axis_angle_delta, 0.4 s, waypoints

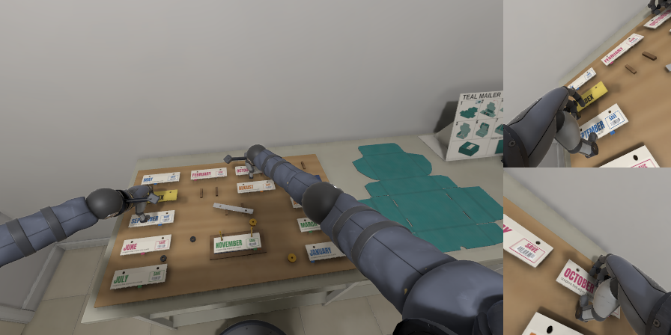R 731 -82 872, 0 1 -100, 100 0 0, 26, tips 16 18 106, 16 76 108, 6 44 72, -10 40 64, -22 39 58. L 542 283 943, 0 0 -100, -100 1 0, 37, tips 15 -11 113, 15 -83 114, 6 -43 74, -10 -40 66, -22 -39 59. Base. Camera 129 -10 1550, 67 -9 -73, -13 -99 0

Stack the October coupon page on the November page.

right position: 0.0 0.0 0.6; gripper: 2.4; thumb: 0.0 0.2 0.0; index: 0.0 -0.2 -0.1; middle: 0.0 0.0 -0.3; ring: 0.0 0.1 -0.2; little: 0.0 0.0 -0.2
left position: 0.0 0.0 0.0; gripper: 3.7; thumb: 0.0 0.0 0.0; index: 0.0 0.0 0.0; middle: 0.0 0.0 0.0; ring: 0.0 0.1 -0.1; little: 0.0 0.0 0.0
base: 0.0 0.0 0.0
